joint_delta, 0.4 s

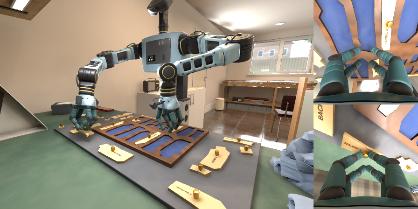R joints 74 6 -97 52 75 -55 -70, 616 -7 71, 28 16 -95, -50 86 -1, 7, tips 18 -12 130, 19 11 131, -19 7 128, -19 -5 128. L joints 61 64 -84 108 -105 79 -53, 401 283 74, -10 1 -99, -15 -99 1, 20, tips 19 18 131, 19 -18 131, -19 -17 131, -19 17 131. Torso joints 766. Base. Camera 866 580 281, -77 -60 -20, -62 79 0

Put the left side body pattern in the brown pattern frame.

R534603471768511493409493t500510496i500484493m500490496r500510495 L452697508494656472593501t500500500i500499500m500499500r500501500 B500500500
